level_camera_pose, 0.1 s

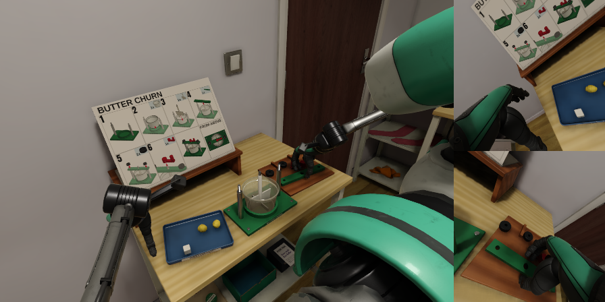R 234 567 750, 0 100 0, -42 0 91, 40, tips 15 19 124, 24 74 125, 6 74 126, -10 40 66, -21 39 60. L -240 476 412, 0 100 0, 60 0 -80, 96, tips 15 12 123, 21 -106 124, 4 -106 125, -13 -107 122, -28 -104 102. Base. Camera 601, -4 52 85, 100 8 0
R559642438500600500458500591040t500500500i500500500m500500500r500500500l500500500 L440619353500600500560500420096t500500500i500500500m500500500r500500500l500500500 B500500500

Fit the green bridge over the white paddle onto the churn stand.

R559644438500600500458500591031t500505500i500496500m500495500r500501499
